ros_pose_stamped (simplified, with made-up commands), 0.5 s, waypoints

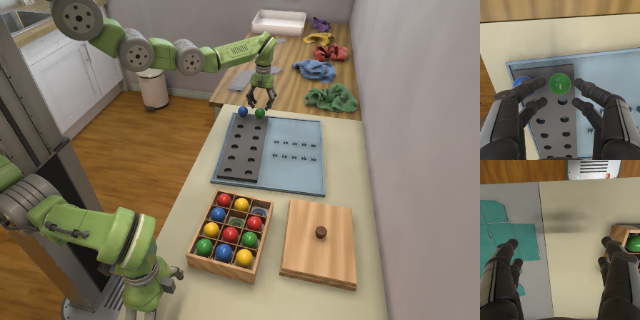R 459 -292 148, 0 0 -100, 0 100 0, 126, tips 18 -74 147, 18 74 147, -18 74 147, -18 -74 147. L 511 596 102, -1 -1 -100, 100 -6 -1, 43, tips 18 29 147, 18 -29 146, -18 -29 147, -18 29 147. Base. Camera 679 -495 784, -17 72 -67, 97 23 0
right_pose: {position: {x: 0.4592, y: -0.2922, z: 0.1479}, orientation: {x: 0.000, y: -1.000, z: 0.000, w: 0.001}}
right_gripper: {position: 0.1261}
right_thumb: {thumb_x: 0.0184, thumb_y: -0.0738, thumb_z: 0.1467}
right_index: {index_x: 0.0184, index_y: 0.0736, index_z: 0.1467}
right_middle: {middle_x: -0.0184, middle_y: 0.0736, middle_z: 0.1467}
right_ring: {ring_x: -0.0184, ring_y: -0.0736, ring_z: 0.1467}
left_pose: {position: {x: 0.5105, y: 0.5958, z: 0.1024}, orientation: {x: -0.728, y: -0.685, z: 0.005, w: 0.001}}
left_gripper: {position: 0.0426}
left_thumb: {thumb_x: 0.0183, thumb_y: 0.0292, thumb_z: 0.1469}
left_index: {index_x: 0.0184, index_y: -0.0293, index_z: 0.1464}
left_middle: {middle_x: -0.0184, middle_y: -0.0288, middle_z: 0.1465}
left_ring: {ring_x: -0.0184, ring_y: 0.0291, ring_z: 0.1469}
base: {forward: 0.0000, left: 0.0000, turn_left: 0.000}

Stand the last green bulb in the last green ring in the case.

right_pose: {position: {x: 0.4593, y: -0.2923, z: 0.1478}, orientation: {x: 0.000, y: -1.000, z: 0.000, w: 0.000}}
left_pose: {position: {x: 0.5091, y: 0.5952, z: 0.0711}, orientation: {x: -0.728, y: -0.685, z: 0.003, w: 0.002}}
left_gripper: {position: 0.0422}
left_thumb: {thumb_x: 0.0183, thumb_y: 0.0297, thumb_z: 0.1468}
left_index: {index_x: 0.0184, index_y: -0.0294, index_z: 0.1464}
left_middle: {middle_x: -0.0184, middle_y: -0.0291, middle_z: 0.1464}
left_ring: {ring_x: -0.0184, ring_y: 0.0292, ring_z: 0.1470}
